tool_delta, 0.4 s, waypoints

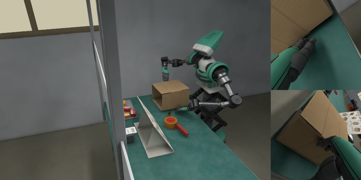R 283 849 1912, -18 98 -5, 16 -2 -99, 96, tips 15 -12 123, 21 106 124, 5 113 124, -12 107 121, -28 104 102. L 405 1038 1472, -8 100 -3, 49 1 -87, 35, tips 55 -104 75, 29 -147 92, 17 -161 91, -18 -145 98, -39 -120 89. Base. Camera 1021, -2 45 89, 100 5 0

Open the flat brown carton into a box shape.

R509578512500500500500t500500500i500500500m499493502r500500500 L500500500500500500497t500500500i498503504m492501502r500500500l500500500 B500500500
